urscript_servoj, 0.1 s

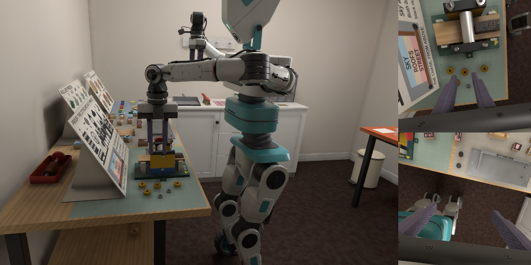R joints 138 57 -90 125 -44 106 -105, 261 -216 1197, 0 0 -100, 0 -100 0, 128. L joints 105 43 -109 84 102 -82 -55, 526 267 979, -1 0 -100, -100 7 1, 34. Torso joints 396. Base. Camera 655 1122 1327, -29 -91 -31, -96 29 5
servoj([2.4057, 0.9868, -1.5678, 2.1830, -0.7694, 1.8442, -1.8252]) # right
rq_move(0) # right
servoj([1.8290, 0.7485, -1.9096, 1.4711, 1.7806, -1.4373, -0.9670]) # left
rq_move(188) # left
set_torso([0.396])
set_base([0.000, 0.000, 0.0000])

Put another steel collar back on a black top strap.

servoj([2.4061, 0.9855, -1.5680, 2.1823, -0.7694, 1.8450, -1.8249]) # right
servoj([1.7629, 0.8190, -1.9463, 1.4375, 1.7346, -1.3655, -1.0657]) # left
set_base([0.000, 0.000, 0.0003])
